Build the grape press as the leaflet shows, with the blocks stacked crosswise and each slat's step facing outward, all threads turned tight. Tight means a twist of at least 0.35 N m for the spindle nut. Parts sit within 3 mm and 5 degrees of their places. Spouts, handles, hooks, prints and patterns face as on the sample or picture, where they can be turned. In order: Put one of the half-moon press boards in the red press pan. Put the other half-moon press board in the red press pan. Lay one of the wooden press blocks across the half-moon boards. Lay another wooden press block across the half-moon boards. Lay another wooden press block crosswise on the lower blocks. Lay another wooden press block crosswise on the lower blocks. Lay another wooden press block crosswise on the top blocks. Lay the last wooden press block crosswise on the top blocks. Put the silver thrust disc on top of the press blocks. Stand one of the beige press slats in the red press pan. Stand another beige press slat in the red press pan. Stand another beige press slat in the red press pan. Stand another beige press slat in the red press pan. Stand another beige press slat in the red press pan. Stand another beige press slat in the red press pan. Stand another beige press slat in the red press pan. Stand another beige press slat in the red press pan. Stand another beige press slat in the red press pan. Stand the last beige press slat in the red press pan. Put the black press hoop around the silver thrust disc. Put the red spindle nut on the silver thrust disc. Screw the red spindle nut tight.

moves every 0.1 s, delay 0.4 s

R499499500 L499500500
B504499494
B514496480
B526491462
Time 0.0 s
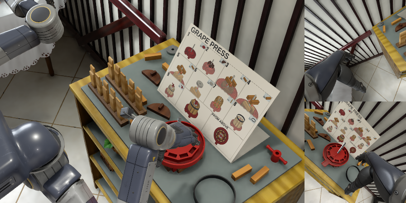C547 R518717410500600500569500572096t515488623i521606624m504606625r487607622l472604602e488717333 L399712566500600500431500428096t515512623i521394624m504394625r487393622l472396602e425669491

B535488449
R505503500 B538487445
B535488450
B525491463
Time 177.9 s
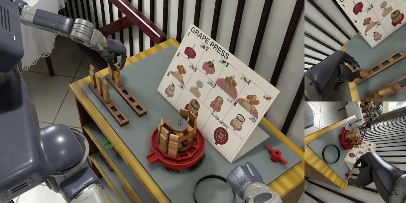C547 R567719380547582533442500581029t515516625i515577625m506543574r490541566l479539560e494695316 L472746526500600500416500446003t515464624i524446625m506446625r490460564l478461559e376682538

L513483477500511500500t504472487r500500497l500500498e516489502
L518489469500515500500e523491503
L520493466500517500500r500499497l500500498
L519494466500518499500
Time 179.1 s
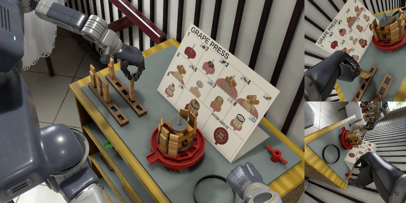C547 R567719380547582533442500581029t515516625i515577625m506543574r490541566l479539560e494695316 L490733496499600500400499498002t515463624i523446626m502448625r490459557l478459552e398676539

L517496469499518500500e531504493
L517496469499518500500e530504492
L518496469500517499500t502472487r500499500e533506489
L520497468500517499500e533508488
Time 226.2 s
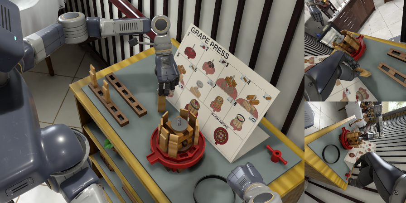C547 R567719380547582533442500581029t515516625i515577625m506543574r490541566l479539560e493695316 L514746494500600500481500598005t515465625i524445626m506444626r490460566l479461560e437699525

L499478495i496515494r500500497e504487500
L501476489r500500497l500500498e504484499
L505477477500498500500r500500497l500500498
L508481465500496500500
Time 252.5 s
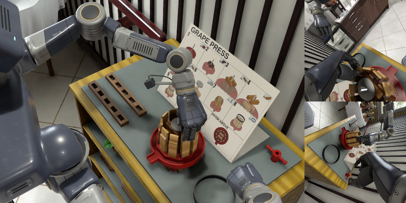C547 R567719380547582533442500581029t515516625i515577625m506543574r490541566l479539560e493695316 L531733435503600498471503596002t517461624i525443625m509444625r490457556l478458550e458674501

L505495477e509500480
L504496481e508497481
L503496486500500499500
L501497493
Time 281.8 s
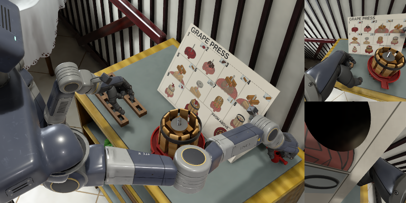C547 R611767439500600500595500532020t515528624i524563625m507564625r490541559l479540554e526697382 L484727462544587478456500410033t515486624i515420625m506456574r491460566l479461559e421755453

R461474476500492500500e495477448
R458476475500492500500e490477451
R458478475500491501500e487480455
R458478476500491501500e484483458
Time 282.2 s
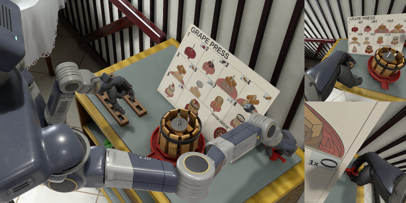C547 R604758435501600500593499537020t515528624i524563625m507564625r490542556l478541551e526690368 L484727462544587478456500410033t515486624i515420625m506456574r491460566l479461559e421755453

R457477478500491501500e481486460
R456477480500490501500e479484464
R455475486500490501500
R455474494500490500500
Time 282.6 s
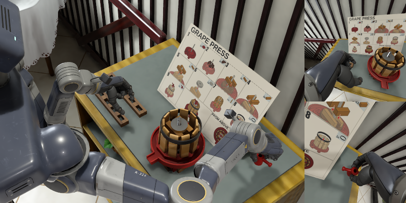C547 R586749424501600500588499548020t515528624i524563625m507564625r490542556l478541551e520681346 L484727462544587478456500410033t515486624i515420625m506456574r491460566l479461559e420755453

R455474505500490500500
R456474513500490501500
R458475522500490501500e500498501
R461476528500491501500e506502506
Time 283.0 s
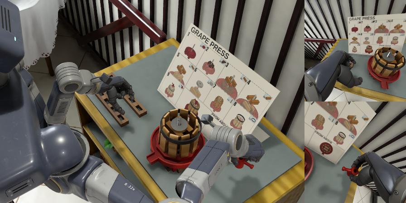C547 R567739418501600500580499560020t515528624i524563625m507564625r490542556l478541551e511674333 L484727462544587478456500410033t515486624i515420625m506456574r491460566l479461559e420755453

R463477532500491500500e512507513
R464478533500492500500e514505517
R464479533500495501500e517507523
R465480531500497500500e518508528
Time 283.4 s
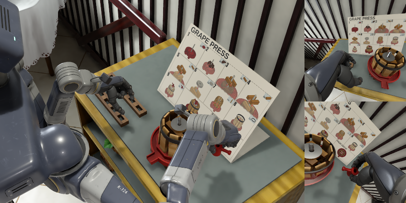C547 R549729426500600500571500571020t515528624i524563625m507564625r490542556l478541551e510671332 L484727462544587478456500410033t515486624i515420625m506456574r491460566l479461559e420755453

R468484529e517507528
R474489525e514502527
R481496519e509497522
R488502513
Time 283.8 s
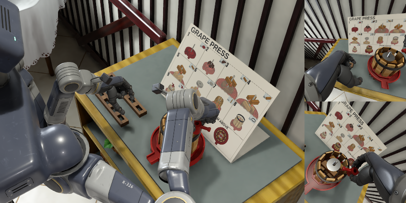C547 R535720440500600500564500577020t515528624i524563625m507564625r490542556l478541551e517674341 L484727462544587478456500410033t515486624i515420625m506456574r491460566l479461559e420755453

R494503506
hold
hold
hold
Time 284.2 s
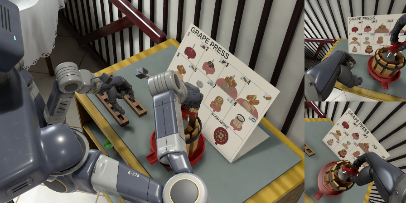C547 R527719449501600500564500577020t515528624i524563625m507564625r490542556l478541551e521674350 L484727462544587478456500410033t515486624i515420625m506456574r491460566l479461559e421755453

hold
hold
hold
R499500500
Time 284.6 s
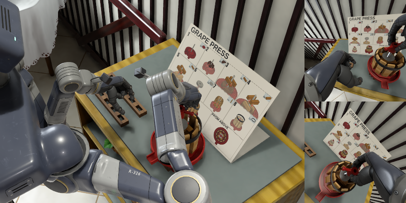C547 R526719449500600500564500577020t515528624i524563625m507564625r490542556l478541551e521674351 L484727462544587478456500410033t515486624i515420625m506456574r491460566l479461559e421755453

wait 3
R498500501500501501500
R498502502
R498509501
R499515500
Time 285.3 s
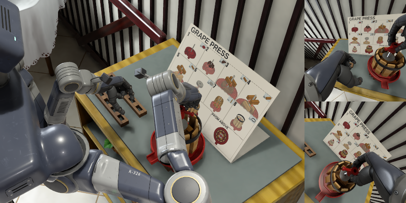C547 R526719449500600500564500577020t515528624i524563625m507564625r490542556l478541551e521674351 L484727462544587478456500410033t515486624i515420625m506456574r491460566l479461559e421755453

R499516500
R498512500t501516495i499491498m499492497r499501500
R497506500
R498501500
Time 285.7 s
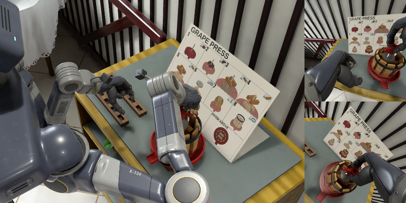C547 R526723449499600500565500576020t515528624i524563625m507564625r490542556l478541551e522676351 L484727462544587478456500410033t515486624i515420625m506456574r491460566l479461559e421755453

hold
hold
Rt500508498i499496499m500496499
Rt500501500i500500501m500499500
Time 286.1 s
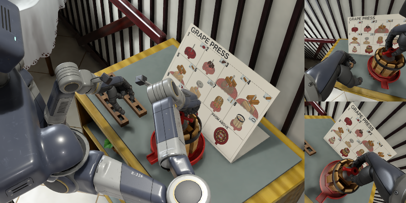C547 R526727449499600500565500576022t515527624i524564627m506565625r490543556l478541551e522679351 L484727462544587478456500410033t515486624i515420625m506456574r491460566l479461559e421755453

Rt500499500i500502500m500501500
Rt500498500i500503500m500503500
Rt500496500i500504499m500504500
Rt500492500i500510499m500508500r500499502l500499501
R499499501t500489500i500513499m500512500r500499504l501497503
Rt500492500m500509500l501498505
Rr500499506
hold
Rr500499504l500500502
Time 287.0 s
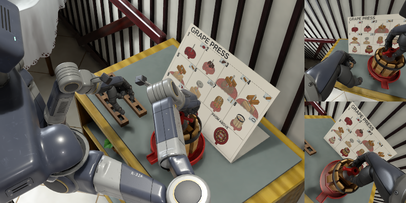C547 R526727449499600500565500576036t515521624i524572626m506572625r490542557l478541552e522679351 L484727462544587478456500410033t515486624i515420625m506456574r491460566l479461559e421755453

Rr500500502
Rr500500502l500500502
hold
R498496500l501500502
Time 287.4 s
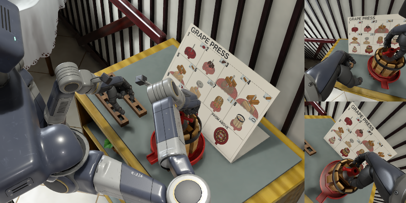C547 R526727449499600500565500576049t515515624i524579625m506578625r490541563l479539556e522679351 L484727462544587478456500410033t515486624i515420625m506456574r491460566l479461559e421755453

R498491500
R499486500e499490501
R499483500
R498486500
R498493500
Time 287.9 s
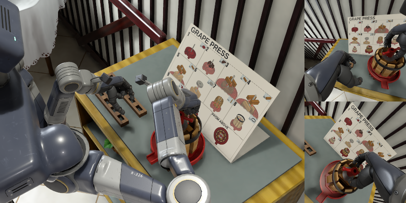C547 R526726449499600500565500576049t515515624i524579625m506578625r490541566l479539559e522678351 L484727462544587478456500410033t515486624i515420625m506456574r491460566l479461559e421755453

hold
R499499501
hold
Rt500499500i499501500
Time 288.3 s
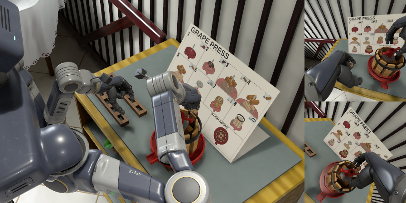C547 R526720449499600500565500576049t515515624i524579625m506578625r490541566l479539560e521675351 L484727462544587478456500410033t515486624i515420625m506456574r491460566l479461559e420755453

Rt500494501i498508502m499489495
Rt500484501i495517501m499474480
Rt500478499i494522498m500469462
Rt501480498i494517497m501479458
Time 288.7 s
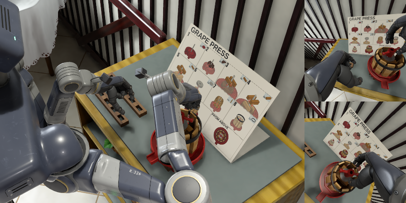C547 R526720450499600500565500576049t515515624i524579625m506578625r490541566l479539560e521675351 L484727462544587478456500410033t515486624i515420625m506456574r491460566l479461559e420755453

Ri496509498
Rm501499489
Rm500500496
hold
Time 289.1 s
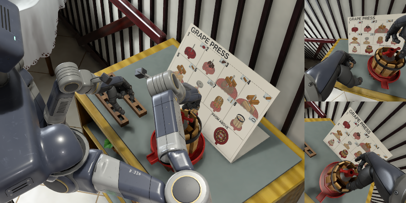C547 R526720449499600500565500576067t515493624i517603625m505545587r490541566l479539560e521675351 L484727462544587478456500410033t515486624i515420625m506456574r491460566l479461559e420755453

Rt500509501i500492501
Ri500489501
R499499500500496499500t499508501
R499499500500489499500t500505501i500495501
R499500499500481500500t500502500i499500500
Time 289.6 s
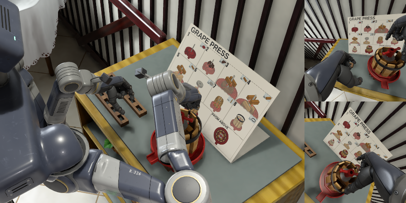C547 R526720449499600500565500576068t516490624i515603625m506544574r490541566l479539560e521675351 L484727462544587478456500410033t515486624i515420625m506456574r491460566l479461559e420755453

R499500500500473500500e498517491
R499499500500472500500
R498499500500477500500
R498504500500484500500
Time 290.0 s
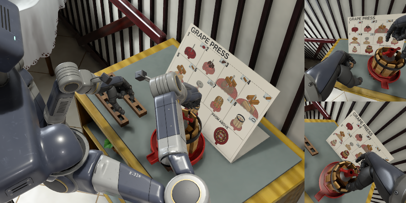C547 R526720449500600500556500583055t515499625i516594625m506544574r490541566l479539560e521676350 L484727462544587478456500410033t515486624i515420625m506456574r491460566l479461559e420755453

R498511501e500509499
R498515500e499506499
R498515500
R499510500
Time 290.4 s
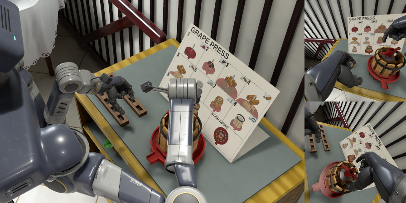C547 R526721449500600500520500598056t515499624i515595625m506544574r490541566l479539560e521685347 L484727462544587478456500410033t515486624i515420625m506456574r491460566l479461559e420755453

R499504500
hold
hold
hold
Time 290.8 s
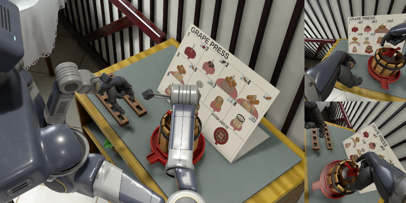C547 R526727449500600500519500598056t515499624i515595625m506544574r490541566l479539560e520688347 L484727462544587478456500410033t515486624i515420625m506456574r491460566l479461559e420755453

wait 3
R501500498
R504500495
R509499490
R513499485
R511499474e488505477
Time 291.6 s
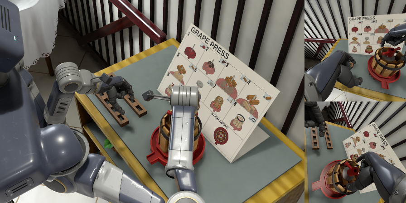C547 R527727449500600500519500598056t515499624i515595625m506544574r490541566l479539560e520688346 L484727462544587478456500410033t515486624i515420625m506456574r491460566l479461559e420755453

R505499464e482505469
R491499463e479505468
R476500471e480504473
R465500487i501497501e488500485
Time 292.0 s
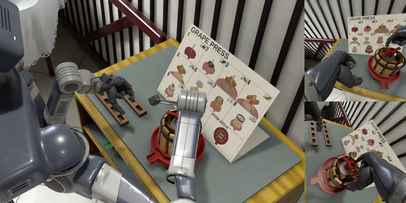C547 R532727442500600500519500598056t515499624i515595625m506544574r490541566l479539560e517690340 L484727462544587478456500410033t515486624i515420625m506456574r491460566l479461559e420755453

R462500505i501496501e500495499
R470500523e514490516
R483500535i502498501
R503500537
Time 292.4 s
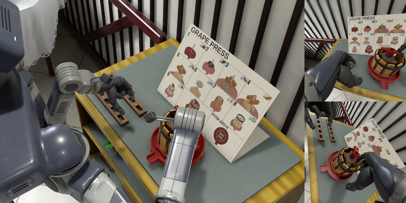C547 R524727430500600500519500598057t515499624i514598624m506544574r490541566l479539560e509691329 L484727462544587478456500410033t515486624i515420625m506456574r491460566l479461559e421755453

R521500531i501502500
R533500514i500504499
R536500495i499505499e498505496
R527499477i499505499e490505482 Le501500499
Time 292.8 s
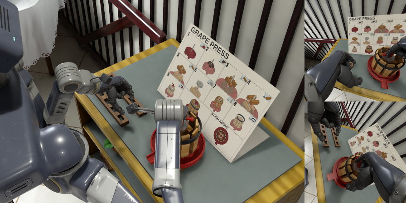C547 R517728442500600499519501598054t515499624i516590626m506544574r490541566l479539560e517688340 L484727462544587478456500410033t515486624i515420625m506456574r491460566l479461559e420755453

R514499466i498504499e484507473
R495500464i498501500e479508468
R478500470i498498500e479503471
R465500486i499496501
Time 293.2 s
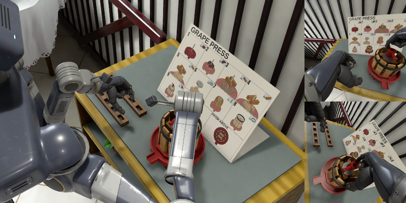C547 R531728442499600500519500598056t515499624i517596625m506544574r490541566l479539560e517690340 L484727462544587478456500410033t515486624i515420625m506456574r491460566l479461559e420754453

R461500503i500494501
R469500522i501494501
R482500535i502497501e523489530
R502500537
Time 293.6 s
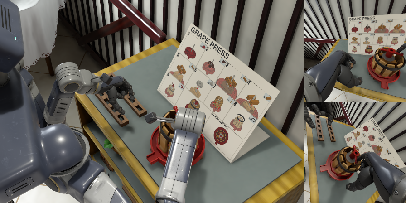C547 R524728430500600500519500598058t515499624i513599624m506544574r490541566l479539560e509692329 L484727462544587478456500410033t515486624i515420625m506456574r491460566l479461559e420755453

R519500531
R532500515i501504499
R536500497i500505499
R528499478i499505499e491506484
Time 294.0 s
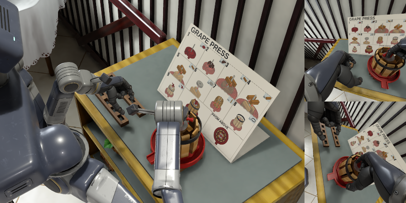C547 R517728442500600499519501598053t515499624i515590626m506544574r490541566l479539560e516688339 L484727462544587478456500410033t515486624i515420625m506456574r491460566l479461559e420754453

R515499466i499504499e484505473
R496499464e479506468
R478499469i498499500e478503470
R466500485i499496501e486499481
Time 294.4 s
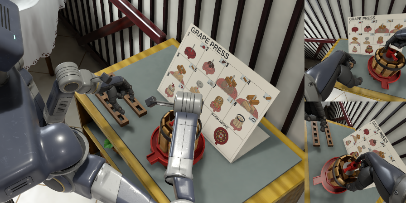C547 R531729442499600500519500598056t515499624i516596625m506544574r490541566l479539560e517691340 L484727462544587478456500410033t515486624i515420625m506456574r491460566l479461559e420755453

R461500503i500495501
R468500521i501494501
R481500534
R501500537i501500500e523494534
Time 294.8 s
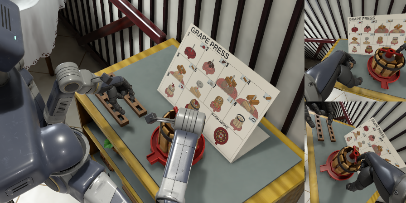C547 R525729430500600500519500598058t515499624i513599624m506544574r490541566l479539560e509692329 L484727462544587478456500410033t515486624i515420625m506456574r491460566l479461559e420755453

R519500532i501502500e518496530
R532500516i501504500e508501515 Le501500500
R536500497i500505500
R529499479
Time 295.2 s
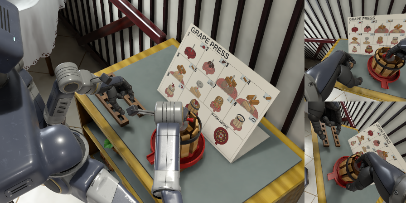C547 R517729441500600499519501598053t515499624i515590626m506544574r490541566l479539560e516689339 L484727462544587478456500410033t515486624i515420625m506456574r491460566l479461559e420755453

R516500467i499503499
R497499464e480505470
R480500468i499499500e478503470
R474500480i499497501e484500480
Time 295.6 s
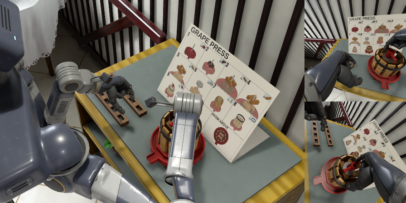C547 R531730442499600500519500598056t515499624i516596626m506544574r490541566l479539560e517691340 L484727462544587478456500410033t515486624i515420625m506456574r491460566l479461559e420755453

R475500493i499495501
R480500500i500495501
R487499503i501495501
R495494502
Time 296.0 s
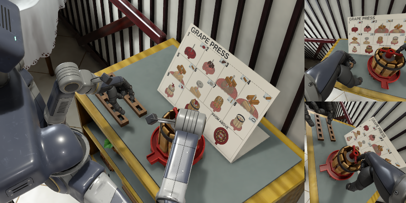C547 R526730429500600500519500598058t515499624i514599625m506544574r490541566l479539560e508693329 L484727462544587478456500410033t515486624i515420625m506456574r491460566l479461559e420755453

R500489502i502497500
R504487511
R506487523i501501500
R508490537500498500500i500503500e525487535
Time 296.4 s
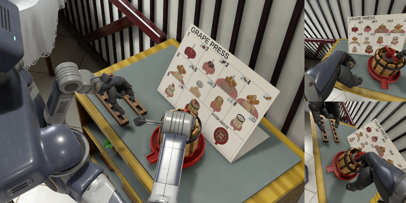C547 R521729429500600500519500598055t515499624i514594626m506544574r490541566l479539560e508692328 L484727462544587478456500410033t515486624i515420625m506456574r491460566l479461559e420755453

R509493544500497499500e525488540 Le501500500
R505496530
R500498510
R498500499
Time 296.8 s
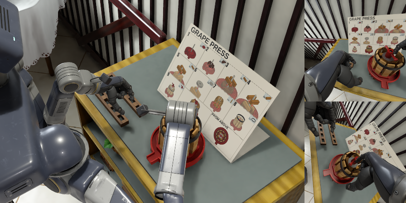C547 R524724439500600500518500598055t515499624i515594626m506544574r490541566l479539560e515688337 L484727462544587479456500410033t515486624i515420625m506456574r491460566l479461559e421755453

R498499498
hold
hold
R499500502
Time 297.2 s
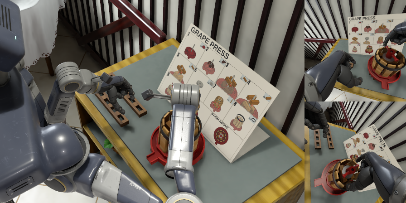C547 R526723446500600500516500599056t515499624i515595626m506544574r490541566l479539560e519686344 L484727462544587478456500410033t515486624i515420625m506456574r491460566l479461559e420755453

R499500501
hold
hold
R500499506t500509500i500492500
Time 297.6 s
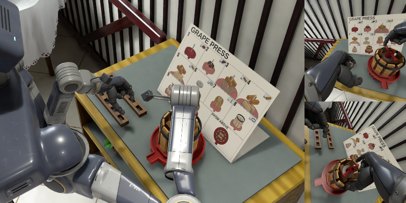C547 R526723446500600500516500599056t515499624i515595626m506544574r490541566l479539560e519686344 L484727462544587478456500410033t515486624i515420625m506456574r491460566l479461559e420755453

R501499512500498500500t500513500i500488500
R500499510500493500500i500489500
R499500503500489500500i500496500
R499504500500492500500i500498500
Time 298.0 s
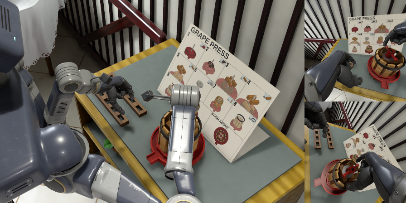C547 R526723447500600500517500599053t515501624i515593626m506544574r490541566l479539560e520686345 L484727462544587479456500410033t515486624i515420625m506456574r491460566l479461559e420755453

R498508499t500505500i500494500
R498509500t501513499i501486499m500500497r500500497l500500498
R498509500t500499500i500501500m500499500r500499500l500501500e499504498
R499510501m500500501r500500501l500500501e499504498
